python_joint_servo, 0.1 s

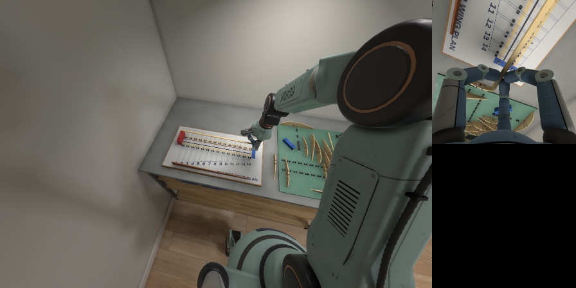R joints -12 28 110 9 37 6, 455 121 143, 0 11 -99, 100 -2 0, 5, tips 0 -15 132, 6 5 133, -7 5 132. Torso joints 319. Base. Camera 37 225 737, 53 11 -84, 20 -98 0
arm.servo_j([-0.203, 0.486, 1.928, 0.151, 0.638, 0.103])
arm.gripper.move(0.005)
arm.move_thumb(0.000, -0.015, 0.132)
arm.move_index(0.006, 0.005, 0.133)
arm.move_middle(-0.007, 0.005, 0.132)
torso.move(0.319)
base.move(0.000, 0.000, 0.000)

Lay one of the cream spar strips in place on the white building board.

arm.servo_j([-0.212, 0.550, 1.915, 0.179, 0.583, 0.058])
arm.gripper.move(0.000)
arm.move_thumb(0.000, -0.012, 0.131)
arm.move_index(0.003, 0.002, 0.130)
arm.move_middle(-0.003, 0.001, 0.129)
